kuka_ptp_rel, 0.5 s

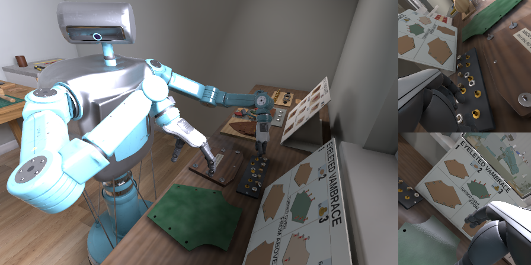R joints 90 39 -62 124 56 -104 71, 499 -143 203, 1 0 -100, 100 0 1, 96, tips 15 -12 123, 21 106 124, 4 106 125. L joints 68 32 -40 62 81 -79 -55, 623 236 41, -1 0 -100, -36 93 0, 12, tips 17 -28 106, 18 -66 107, 6 -43 75. Torso joints 230. Base. Camera 719 -563 569, -37 79 -49, 90 44 1

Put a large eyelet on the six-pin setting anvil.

L: PTP_REL {A1 -0.45, A2 -0.48, A3 -0.11, A4 -0.86, A5 -0.22, A6 0.72, A7 -0.74}
L: GRIP(12.5)
